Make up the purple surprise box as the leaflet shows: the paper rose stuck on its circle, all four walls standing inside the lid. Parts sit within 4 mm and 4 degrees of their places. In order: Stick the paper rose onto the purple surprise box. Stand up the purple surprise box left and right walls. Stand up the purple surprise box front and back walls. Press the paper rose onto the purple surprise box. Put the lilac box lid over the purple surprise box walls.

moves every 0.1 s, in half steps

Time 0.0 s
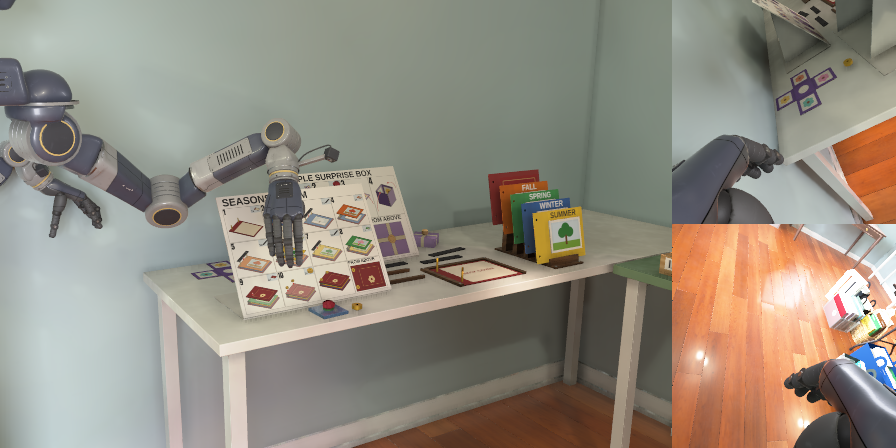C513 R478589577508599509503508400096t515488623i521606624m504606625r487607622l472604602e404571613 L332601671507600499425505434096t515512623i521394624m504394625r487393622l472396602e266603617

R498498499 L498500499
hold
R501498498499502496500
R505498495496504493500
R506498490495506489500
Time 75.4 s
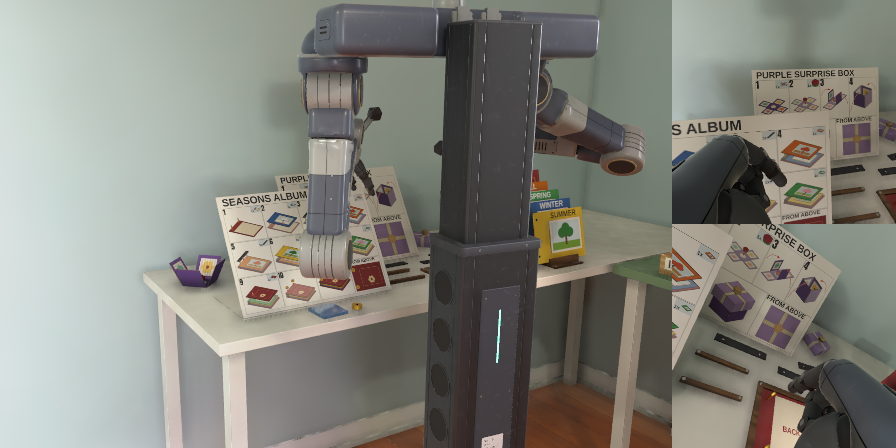C513 R571588677495600502472497596070t515488623i515604624m506543574r490540566l479539560e658544631 L513570650547578541563503422033t515486624i515420625m507456574r490459566l478461560e495583549

B528456540
B525460536
B522465532
B519469527
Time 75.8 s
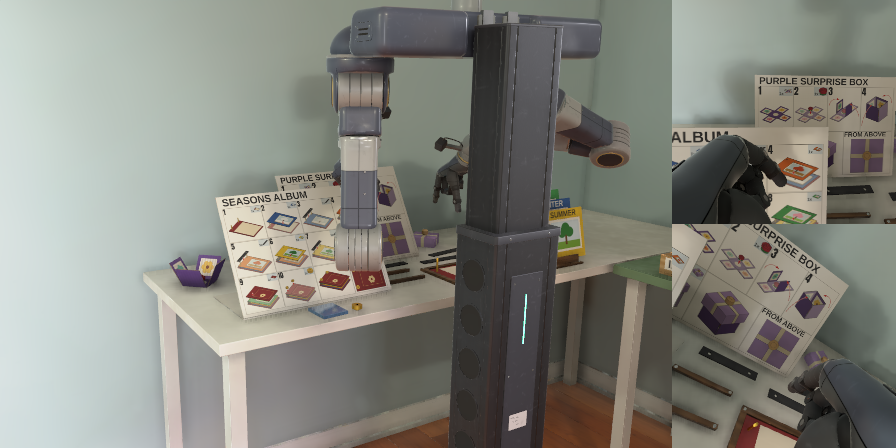C513 R571588696495600501461497592070t515488623i515604624m506543574r490540566l479539560e662544660 L516570663542578546571503430033t515486624i515420625m507456574r490459566l478461560e510583560

B517474523
B513479519
B509484514
B506490509
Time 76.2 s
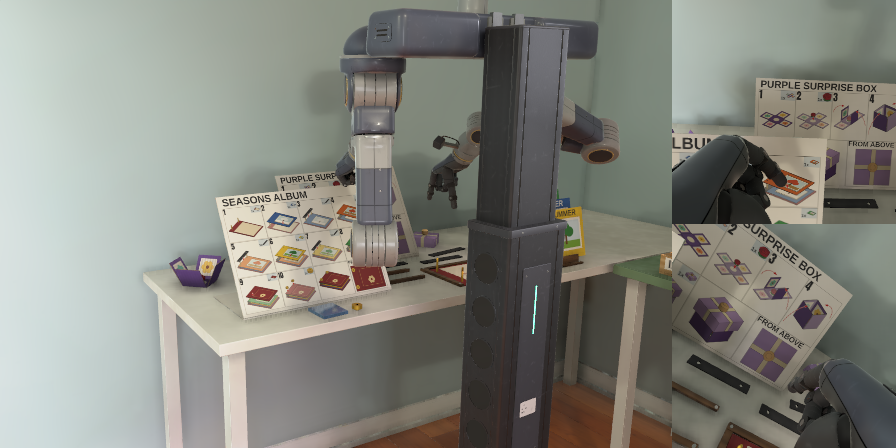C513 R569588707495600501455497589070t515488623i515604624m506543574r490540566l479539560e663544676 L517570670540578548575502434033t515486624i515420625m507456574r490459566l478461560e517583567

B503496504
hold
hold
hold
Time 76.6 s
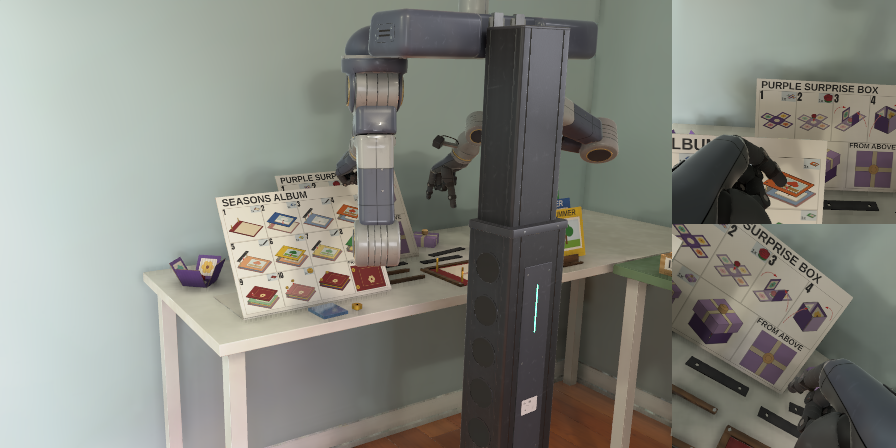C513 R569588707495600501455497589070t515488623i515604624m506543574r490540566l479539560e663544677 L517570671539578549576503435033t515486624i515420625m507456574r490459566l478461560e517583568

hold
hold
hold
R499498496
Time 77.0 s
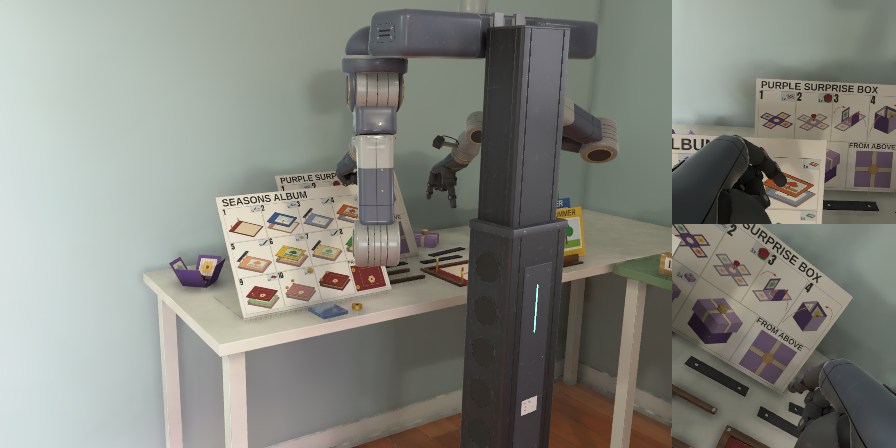C513 R569588707495600501455497589070t515488623i515604624m506543574r490540566l479539560e663544677 L517570671539578549576503435033t515486624i515420625m507456574r490459566l478461560e517583568

hold
hold
hold
hold
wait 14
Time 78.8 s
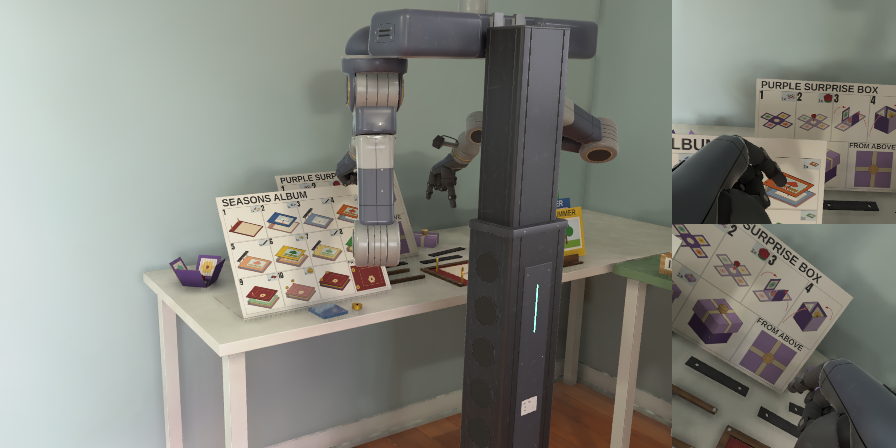C513 R569588707495600501455497589070t515488623i515604624m506543574r490540566l479539560e663544677 L517570671539578549576503435033t515486624i515420625m507456574r490459566l478461560e517583568

R501502535t500506501i500497501
R502508574500500498500t500515501i500489501
R502514595t500515501i500488501
R502518603t500512500i500489500
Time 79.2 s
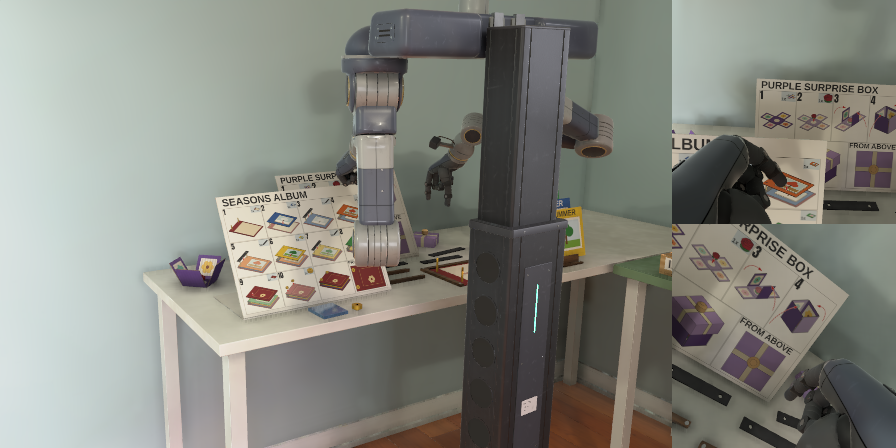C513 R569590724496600500455498589049t515503624i515592626m506543574r490540566l479539560e661542682 L517570671539578549576503435033t515486624i515420625m507456574r490459566l478461560e517583568

R504522604501500498500t500512500i500490500e483482539
R504524604t500513500i500489500e478482543
R502526603t500512500i500489500e474486542
R502528603502500500500t500509500i500489500
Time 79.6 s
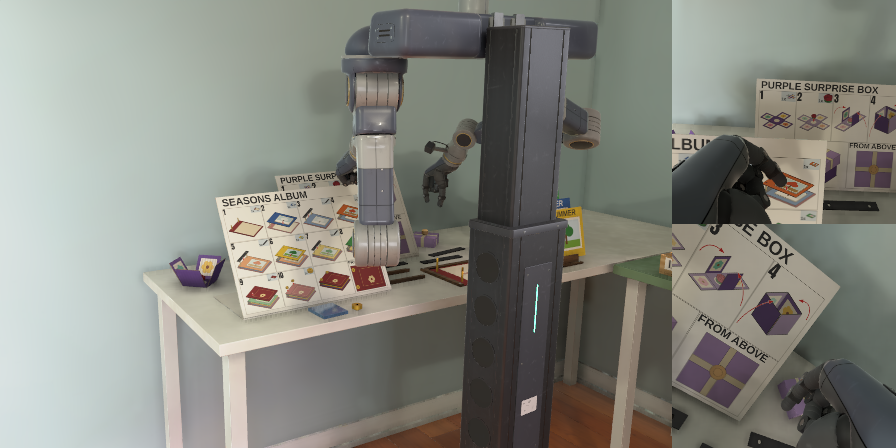C513 R570596747497600500455499589028t515517625i515578626m506543574r490540566l479539560e657538691 L517570671539578549576503435033t515486624i515420625m507456574r490459566l478461560e517583568

R504530602501500498500t500501500i500497500r500500499
R504532602t501508499i501491499m500500498r500501498l500501498
R503534600501502498500t500499500i500498500m499500500r500501500l500501500
R503538598t500505499i500491499m500500499r500500499l500500499e447498543
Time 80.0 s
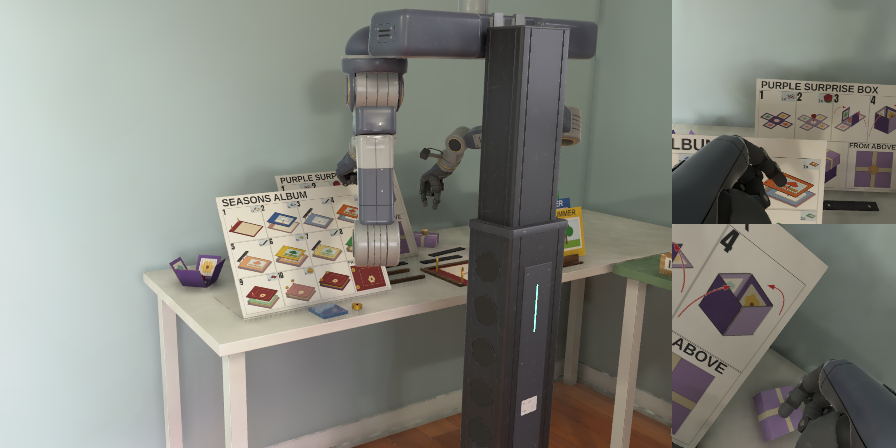C513 R570604770499600499455500589021t515522624i515572625m506543573r490541565l479539559e647537701 L517570671539578549576503435033t515486624i515420625m507456574r490459566l478461560e517583568

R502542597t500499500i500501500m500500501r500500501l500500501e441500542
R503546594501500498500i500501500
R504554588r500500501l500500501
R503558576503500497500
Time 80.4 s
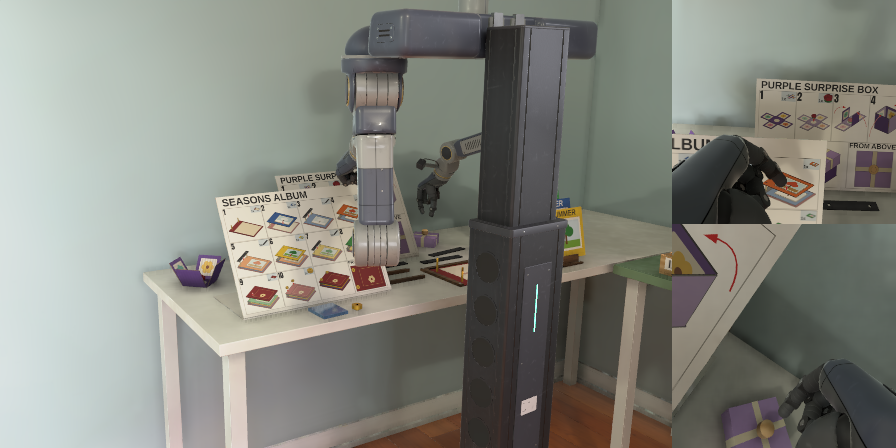C513 R571615791500600499455501589020t515522624i515572625m506543574r490540566l479539560e632539709 L517570671539578549576503435033t515486624i515420625m507456574r490459566l478461560e517583568

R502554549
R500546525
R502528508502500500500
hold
